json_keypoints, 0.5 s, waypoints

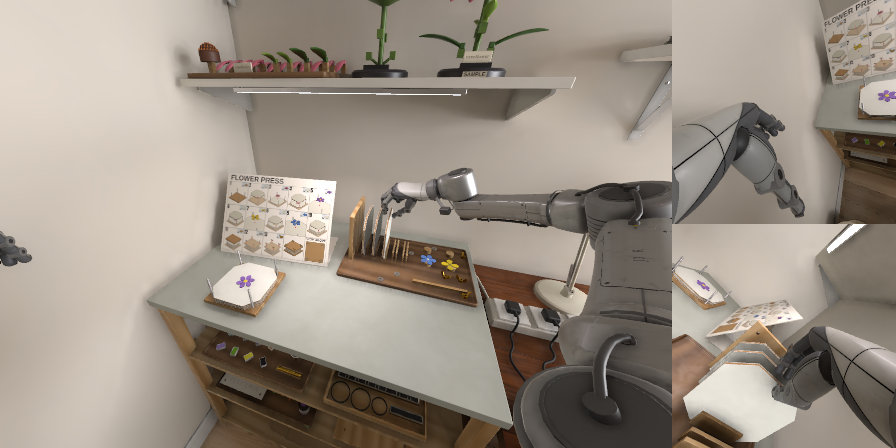R 700 -536 179, 47 10 -88, 64 64 42, 17, tips 16 34 135, 25 67 136, 7 67 135, -11 43 71. L 602 298 306, 0 0 -100, -100 0 0, 104, tips 9 10 133, 25 -112 135, 6 -113 135, -11 -113 131. Base. Head -27 30. Camera 136 -42 558, 77 -39 -51, -45 -89 0
{"right": {"points": [644.2, -548.6, 284.0, 688.4, -548.2, 171.0, 712.2, -524.5, 186.3], "thumb": [15.8, 33.8, 134.5], "index": [25.4, 66.7, 135.5], "middle": [6.9, 67.1, 135.3], "ring": [-10.7, 43.4, 71.4]}, "left": {"points": [602.4, 297.9, 425.7, 540.3, 298.2, 305.8, 664.0, 298.2, 305.5], "thumb": [8.8, 9.9, 133.1], "index": [24.9, -112.5, 134.8], "middle": [6.5, -112.6, 135.3], "ring": [-11.4, -113.3, 131.3]}, "base": [0.0, 0.0, 0.000], "head": [-0.467, 0.528]}

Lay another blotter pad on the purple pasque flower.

{"right": {"points": [644.9, -547.2, 265.4, 688.8, -547.9, 152.2, 712.7, -524.3, 167.3], "thumb": [15.6, 33.7, 134.5], "index": [25.4, 67.0, 134.8], "middle": [6.8, 67.1, 135.3], "ring": [-10.7, 43.4, 72.0]}, "left": {"points": [602.7, 297.6, 425.6, 540.5, 297.9, 305.8, 664.2, 297.9, 305.5]}}
